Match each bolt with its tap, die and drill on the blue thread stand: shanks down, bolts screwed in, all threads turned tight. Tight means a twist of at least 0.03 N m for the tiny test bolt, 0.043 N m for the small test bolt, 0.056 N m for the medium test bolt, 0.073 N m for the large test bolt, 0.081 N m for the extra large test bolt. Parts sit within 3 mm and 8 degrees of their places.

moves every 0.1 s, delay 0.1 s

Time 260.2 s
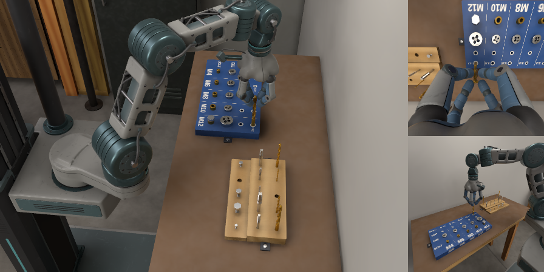C545 R538713500500600500578500563019t500481657i520500657m500519657r481500657e479641458

R500476496t500503499i494500498m500494498r506500498
R501474490t500499500i499500500m500499500r501500500
R503476474t500504498i493500497m500493497r507500497
R504482457t500499501i502500501m500502501r498500501
R504489447
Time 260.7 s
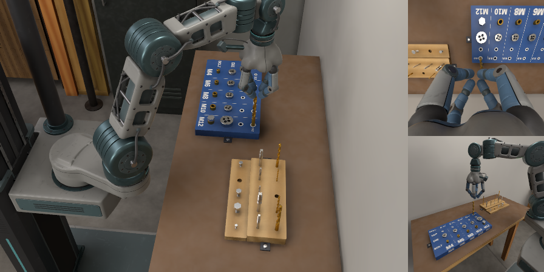C545 R539701492500600500577500563013t500483656i515500656m500515656r485500656e478640456

R504494445
R505497446499500500500
R505498446
R505500445
R504501445
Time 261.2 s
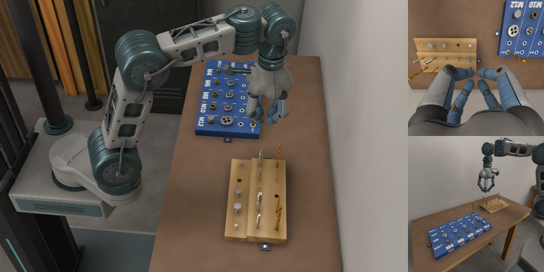C545 R542698463500600500577500563018t500481657i518500657m500518657r482500657e473639442

R504502445
R505503446
R505504446
R505505446
R504507446
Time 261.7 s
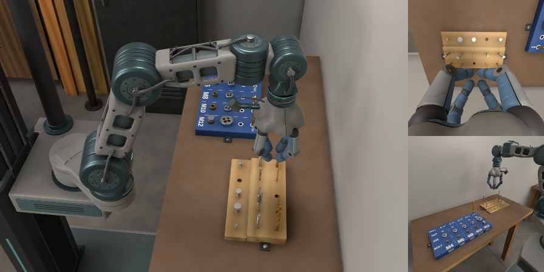C545 R544699434500600500577500563018t500481657i518500657m500518657r482500657e472639432

R504511448
R504517455
R503523464
R502526479
R501527492
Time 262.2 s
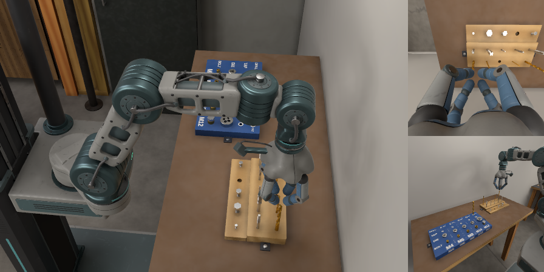C545 R546707412500600500577500563018t500481657i518500657m500518657r482500657e475642423

R500522500
R500516502
R500509500
hold
hold
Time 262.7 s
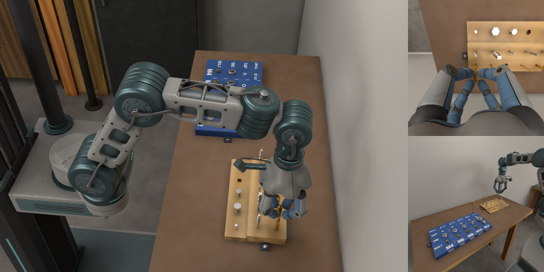C545 R546717409500600500578500563018t500481657i518500657m500518657r482500657e476643422

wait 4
R500500501
R499500501t500505500i495500500m500495500r505500500
hold
Rt500505500i495500500r505500500
Rt500505500i495500500m500495500r505500500
Rt500505500i495500500m500495500r505500500
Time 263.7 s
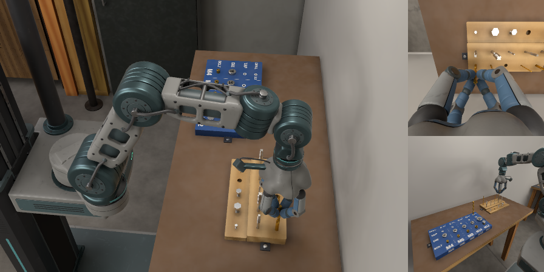C545 R546717410500600500578500563009t500486658i514500657m500514657r486500657e475643422

Rt500501500i497500500m500495500r503500500
Rt500503498i496500497m500496497r504500497
Rt500506496i491500494m500491494r509500494
Rt500509494i487500492m500488492r513500492
Rt500508495
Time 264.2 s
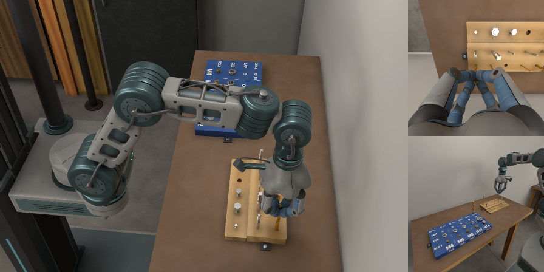C545 R546717410500600500578500563004t500488658i512500657m500512657r488500657e475643422

R500500500t500507496i489500494m500489494r511500494
hold
hold
R500492500e498502498
R500484500
R500476500
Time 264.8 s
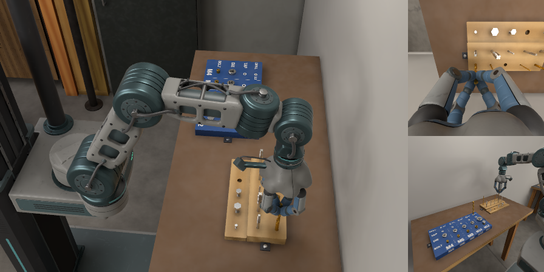C545 R546715410500600500578500563003t500489657i511500657m500511657r489500657e475643422

R501472501
R501471504
R502471506
R503471507
R505470514e509494518
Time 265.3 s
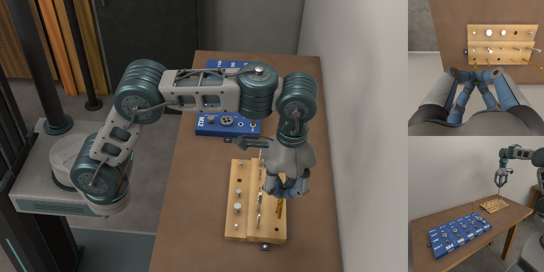C545 R547702411500600500578500563003t500489657i511500657m500511657r489500657e476643423

R507467525e513494525
R509468538
R509474543
R508482546
R507488551
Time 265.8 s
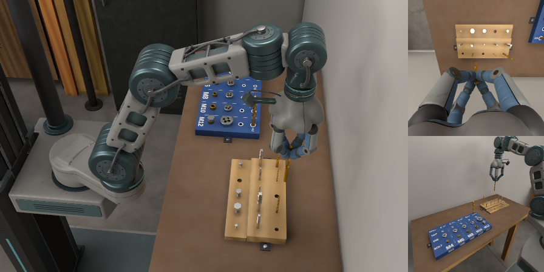C545 R551685428500600500578500563003t500489657i511500657m500511657r489500657e481641434

R505492553
R503495552
R501498552
R499500553
R497501553
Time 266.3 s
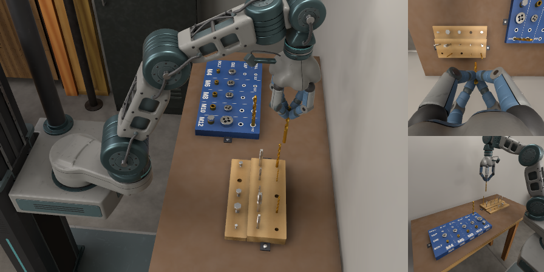C545 R552682456500600499578500563003t500489657i511500657m500511657r489500657e485641447

R496502552
R494504552
R493506552
R491507551
R490509551
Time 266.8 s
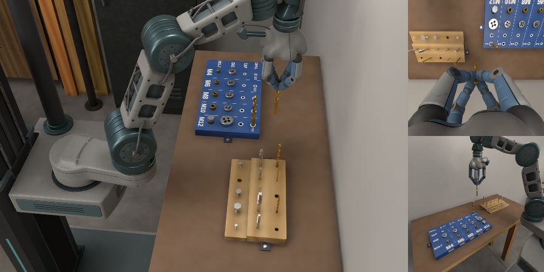C545 R549684484500600499578500563003t500489657i511500657m500511657r489500657e485640459

R488512549
R486515548
R485521544
R484528539
R487535528
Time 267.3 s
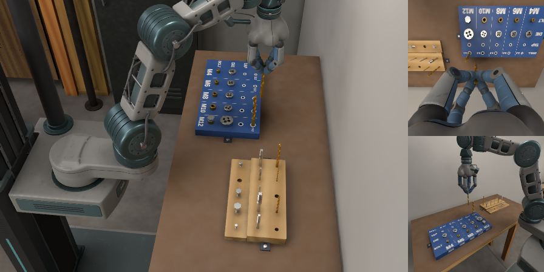C545 R542693509500600499578501563003t500489657i511500657m500511657r489500657e483640470

R493539515
R497535505
R499524500
R500513499
hold
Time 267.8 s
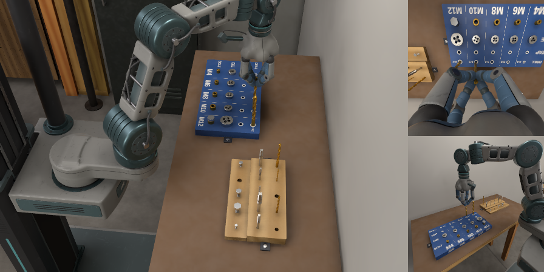C545 R539709514500600499578500563003t500489657i511500657m500511657r489500657e481640472

hold
hold
Rt500506498m500488494
hold
hold
hold
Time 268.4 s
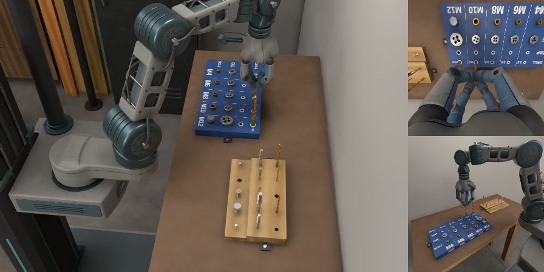C545 R539710515500600500578500563004t500489657i511500657m500511657r489500657e481640472

hold
R500501500
R501503501
R501505501
R501505500
R500504500
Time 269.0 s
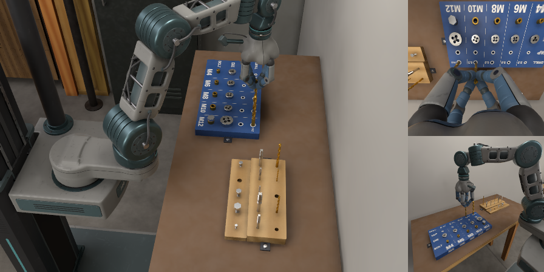C545 R540711515500600500578500563003t500489658i511500657m500511657r489500657e482641472

R500504500
R500505500
R500500500
hold
hold
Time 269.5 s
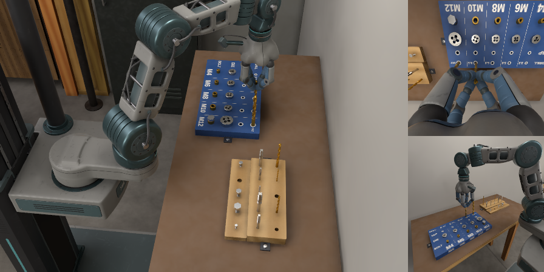C545 R540712515500600500578500563003t500489658i511500657m500511657r489500657e482641472

hold
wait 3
R500498499
R500496499t500507496i489499494m500488493r511499494
R499497499
R499500499
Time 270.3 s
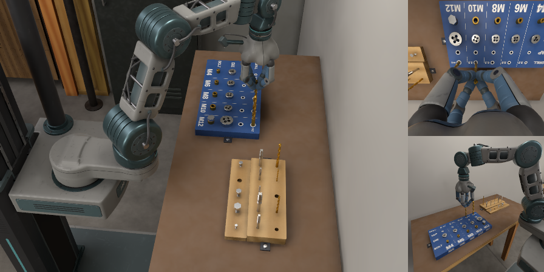C545 R540711515500600500578500563003t500489657i511500657m500511657r489500657e482641472

R499503499
R499504500
R500505500
R500505500
R500505499
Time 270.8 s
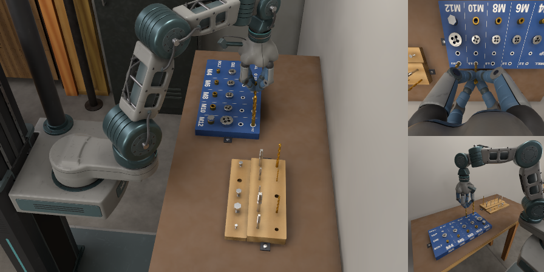C545 R539713514500600500578500563003t500489657i511500657m500511657r489500657e482641472

R500505500
R500505500
R500505500
R500505499
R500504499
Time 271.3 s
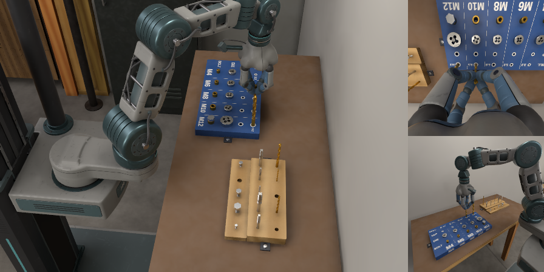C545 R539716514500600500577500563003t500489657i511500657m500511657r489500657e482641472

R500503500
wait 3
Rt500504498i493499497m500493496r507499497
Rt500501500i499500500m500499500r501500500
Rt500498500i502500500m500502500r498500500
Rt500496500i504500500m500504500r496500500
Rt500494499i506500499m500505499r494500499
Rt500495500i505500500m500505500r495500500
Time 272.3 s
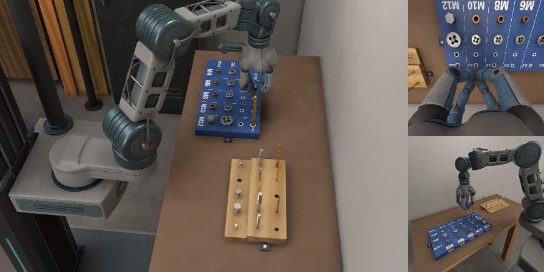C545 R539717514500600500578500563008t500486657i514500657m500514657r487500657e482641472

hold
hold
hold
hold
hold
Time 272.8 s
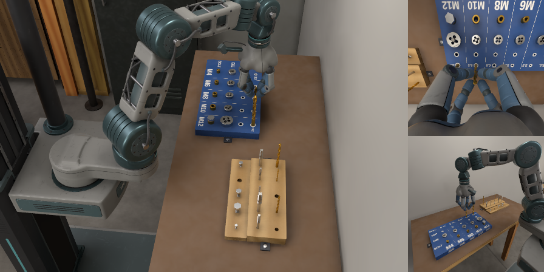C545 R539717514500600500578500563018t500482657i518500657m500518657r482500657e482641472

hold
hold
hold
R500491500
R500482499t500501500i499500500m500499500r501500500
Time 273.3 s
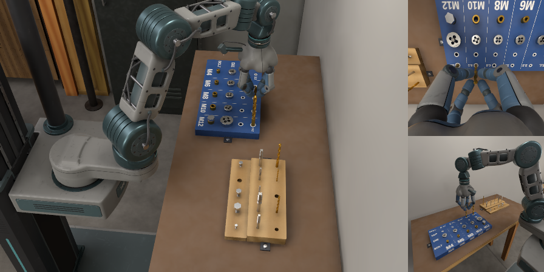C545 R539717514500600500578500563018t500482657i518500657m500518657r482500657e482641472

R501474496r500500501
R502472490
R505475474
R508480458
R511487448r500500499
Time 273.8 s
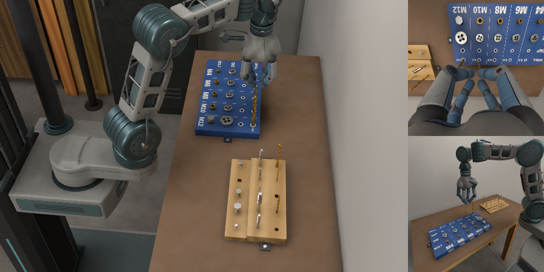C545 R540705509500600500577500563016t500483657i518500657m500518657r482500658e480640469

R512494445
R511499445
R511501445
R511504445
R511509447
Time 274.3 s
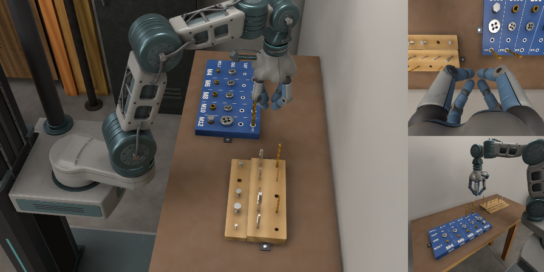C545 R546702481500600500577500563016t500483657i518500657m500518657r482500657e479638456

R510517454
R508524464
R504528479
R502528493
R500523500
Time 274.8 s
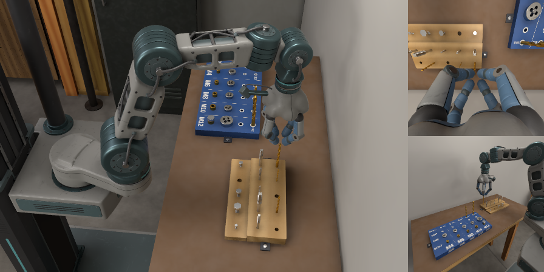C545 R551711459500600500578500563016t500483657i517500657m500518657r482500657e480639447

R500517501
R500509500
R500503500
hold
hold
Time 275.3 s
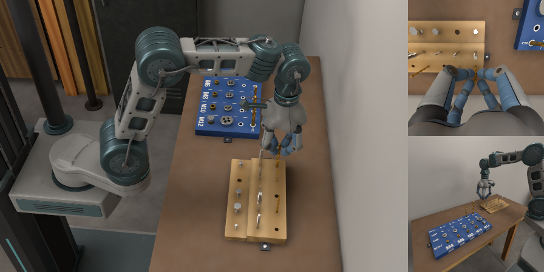C545 R551719459500600500577500563016t500483657i517500657m500518657r482500657e482640447

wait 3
Rt500505500i496500500m500495500r504500500
hold
Rt500505500i496500500m500495500r504500500
Rt500505500i496500500m500495500r504500500
Rt500505500i496500500m500495500r504500500
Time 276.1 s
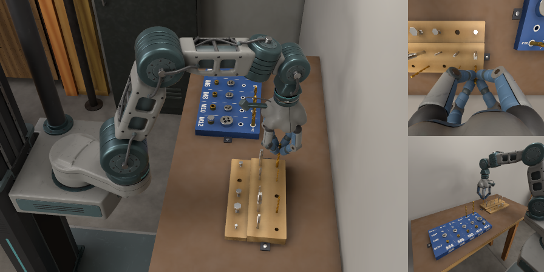C545 R551719459500600500578500563007t500487657i514500657m500513657r485500657e481640447

Rt500501500i495500500m500499500r505500500
Ri494500500m500500499r501500500
R500500499t500500499i493500499
Rt500504499i496500498m500494498r504500498
Rt500508497i493500495m500489496r511500495
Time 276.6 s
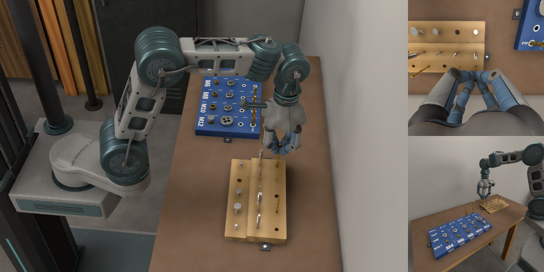C545 R551719459500600500577500563005t500488658i510500659m500513658r487500658e481640447

Rt500508496i492500494m500489495
hold
Rr510500495
Rt500506497
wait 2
R500492500
R500484501
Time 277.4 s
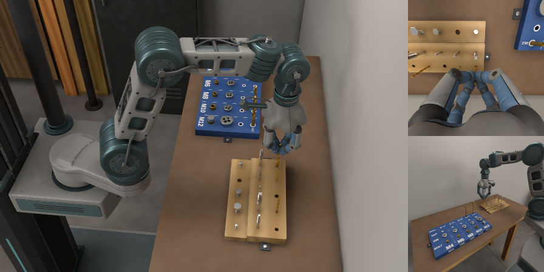C545 R551719459500600500578500563001t500490658i509500657m500511658r488500658e481640447

R501477502
R503474506i493500497m500490495
R507474520
R511478536t500507496i492500496m500488494r512500494
R511484547t500508496i491500495m500487493r513500493
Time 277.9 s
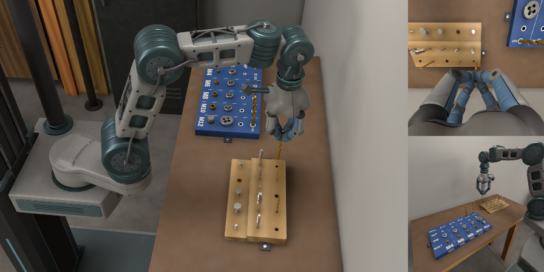C545 R553707463500600500578500563001t500490658i509500657m500511658r488500658e482640450

R508490551t500509495i490500494m500486492r514500492
R503493552t500507496i492500495m500488493r512500493
R500496553t500506497i494500497m501489495r510500495e510507525
R497497553
R493498552t500507497m501489494r511500494
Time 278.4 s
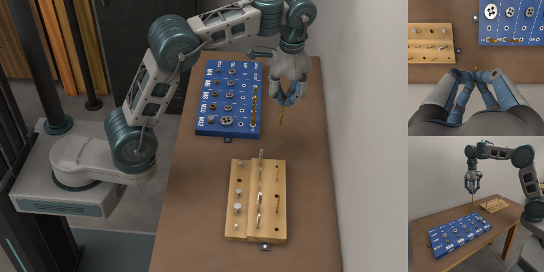C545 R556702489500600500578500563001t500490657i509500657m500511658r488500658e489643464

R489499553t500506497i494500497m501489494
R485501552m501489494
R481504549m501489494r510500495
R478507546m501489494e495504515
R478514538
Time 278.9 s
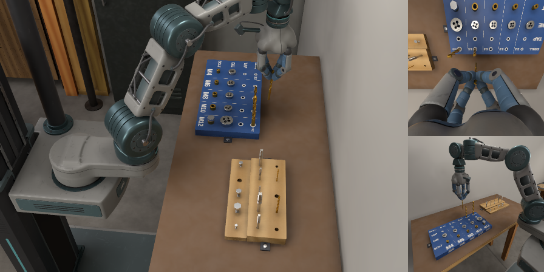C545 R549702517500600499578500563001t500490658i509500657m500511658r488500658e488644479

R481519527501500500500
R488519516t500508496i493500496m501487493r512500494
R495515505i492500496m501486492r514500493
R499509499t500509495i491500495m501485491r514500492
Rt500507497i494500497m501489494r510500495
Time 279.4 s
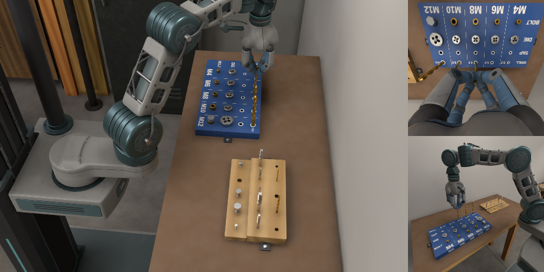C545 R541711530500600500578500563001t500490658i509500657m500511658r488500658e487645482

Rm501489494
Rm501489494
Rm501489493
Rm501488493
Rm501488493
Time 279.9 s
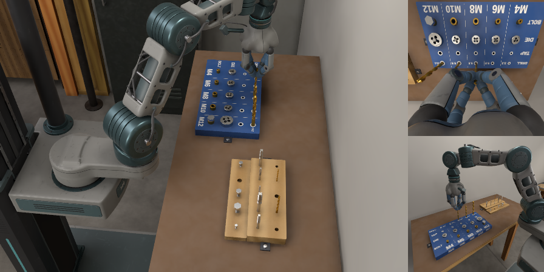C545 R541712529500600500578500563001t500490658i509500657m500511658r488500658e487645481

Rm501488494
Rm501488494
Rm501488494
Rm501488494
R500501499m501488494
R501503499t500507496m501488494
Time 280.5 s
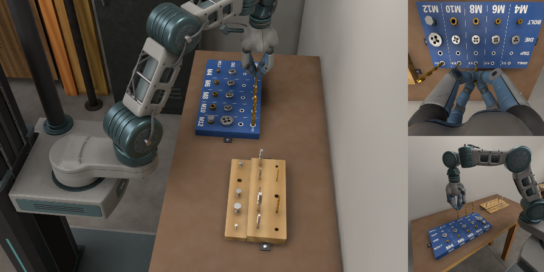C545 R541712529500600500577500563001t500490658i509500657m500511658r488500658e487645481

R501504498m501488494
R501505498m501488493
R500505499m501488493
R500505500m501488494
R500505500m501488494
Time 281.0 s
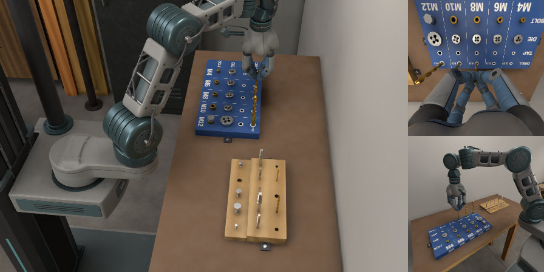C545 R541714529500600500577500563001t500490658i509500657m500511658r488500658e487645481

R500505500m501488494
R500505500m501488494
R500505500m501488494
R500505499m501488494
R500505499m501488493
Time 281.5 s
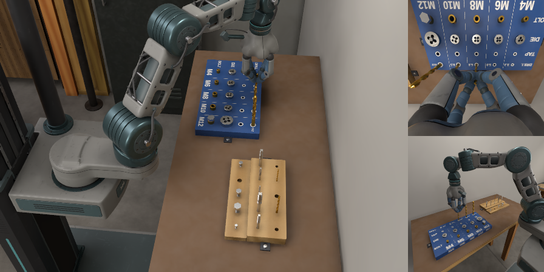C545 R541717529500600500577500563001t500490658i509500657m500511658r488500658e487646481

R500504500m501488493
R500504500m501488494
Rm501488494
Rm501488494
Rm501488494
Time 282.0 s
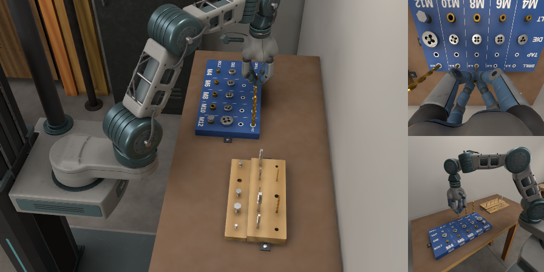C545 R541719529500600500577500563001t500490658i509500657m500511658r488500658e487646481

R500500500m501488494
Rt500505497i495500497m501491495r508500496
Rt500502499i498500499m500497498r503500499
Rt500499500i501500500m500501500r499500500
Rt500497500i503500500m500503500r497500500
Rt500495500i505500500m500505500r495500500
Rt500492499i508500499m500507499r493500499
Rt500494500i506500500m500505500r496500500
Rt500497500m500502500r499500499
